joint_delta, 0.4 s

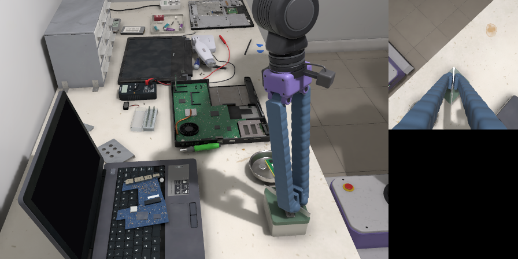R joints -30 54 81 16 49 -109, 691 476 88, -13 16 -98, 78 62 -1, 2. Torso joints 193. Camera 930 1051 748, -3 -78 -62, -100 6 -2

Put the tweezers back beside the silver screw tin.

R506504501515501484498
